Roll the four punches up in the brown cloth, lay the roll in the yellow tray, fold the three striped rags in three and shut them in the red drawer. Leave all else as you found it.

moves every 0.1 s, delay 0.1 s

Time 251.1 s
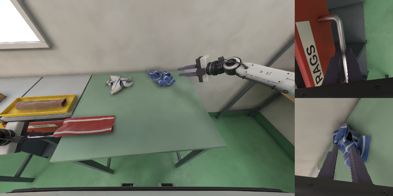C548 R554587387439550561536586465027e620539277 L354643301496593538509538408012e366535215 E500548

L502501483
hold
hold
hold
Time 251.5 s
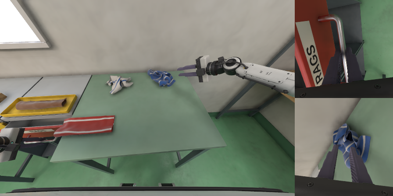C548 R554587387439550561536586465027e620539277 L354643296496593538509538408012e366534212 E500548

L501501486
L503501474
L503501466
L503501466e506497472
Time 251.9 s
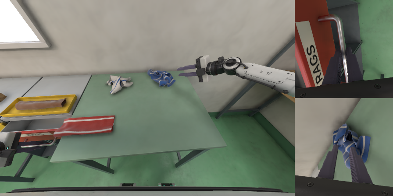C548 R554587387439550561536586465027e620539277 L355643288496592538508538408012e367533205 E500548

L503501467e509496471
L503501468e509496474
L503501470
L503501473
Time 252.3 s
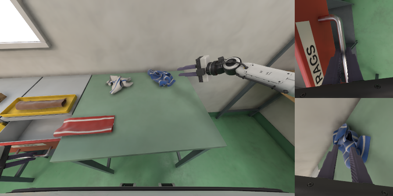C548 R554587387439550561536586465027e620539277 L356643275496592538508538408012e371531193 E500548

L503501478
L502501482
L502501487
L501501491
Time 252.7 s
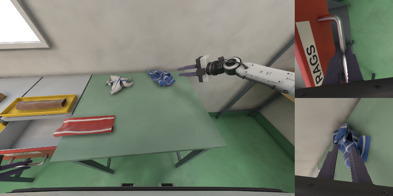C548 R554587387439550561536586465027e620539277 L356643268496592538509538408012e374530188 E500548

L501501495
hold
hold
L501501498499501500514
R500500500
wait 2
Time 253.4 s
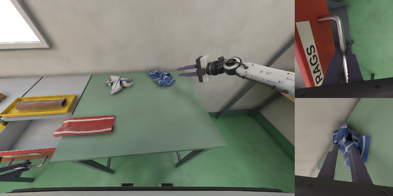C548 R554587387439550561536586465027e620539277 L357643267497593538508538408012e374529188 E500548

hold
hold
L500492497500500500503
L501479490
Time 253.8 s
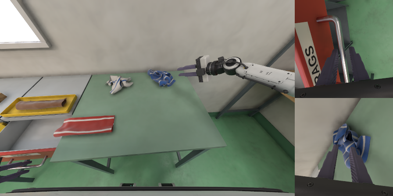C548 R554587387439550561536586465027e620539277 L357643266497593537508537408029e374529187 E500548

L501471488e515491476
L501471491
L501474496500498499503
L501475500500496497500
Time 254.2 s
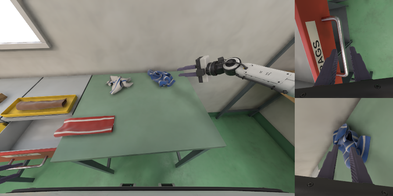C548 R554588387439550561536586465027e620539277 L357631262497593537508537408032e380525178 E500548

L501475502499493495500
L502476503499490493500
L503478504499488492500
L503479505498487490500
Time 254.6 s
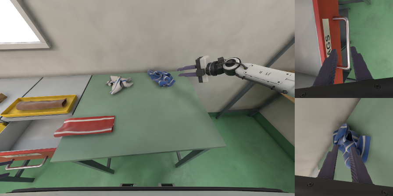C548 R554588387439550561536586465027e620539277 L358620263500593536523535409032e382521177 E500548

L503482505498486489503
L503485506498486490500e498501503
L504487506497487490500
L504490506497489490500
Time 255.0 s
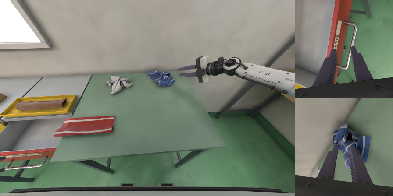C548 R553587387439550561536586465027e620539277 L359612265507594533547527416035e381520178 E500548

L504492506498490490500
L503493507498490489500
L504493508497490489500
L505494509496491489500
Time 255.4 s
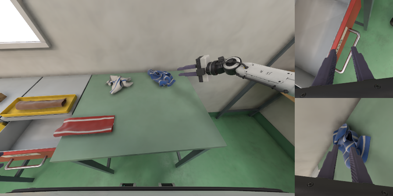C548 R554587387439550561536586465027e620539277 L361608268517593532563514424035e378521182 E500548

L505494509496491488503
L504494509496491487500
L505495509496491487500
L506495511496491487500
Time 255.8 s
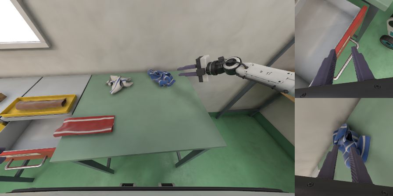C548 R554587387439550561536586465027e620539277 L363605272530591529574497433038e374522189 E500548

L506496511496492487500
L506496511495492488500
L506496512494492488500
L507497512494492488500
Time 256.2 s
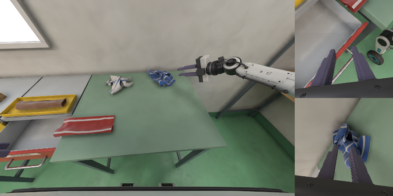C548 R554587387439550561536586465027e620539277 L366603277544585528580477444038e371525196 E500548

L507498512494493488500
L507498512494493489500
L507499512494493490500
L507499511493494490500
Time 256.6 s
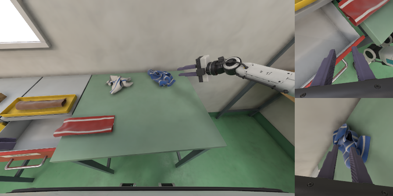C548 R554587387439550561536586465027e620539277 L369602283556579525579458456038e368527204 E500548

L507499512492494491503
L508500512492494492500
L509500512492495492500
L510501512492495492500
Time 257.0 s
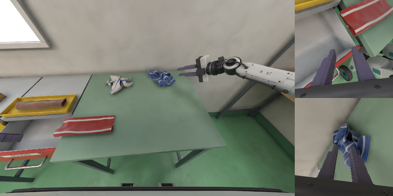C548 R554587387439550561536586465027e620539277 L372602288564573522576443469041e366529213 E500548

L510502512491496492500
L511502512491496491500
L512503513491496491500
L512504513491497492500
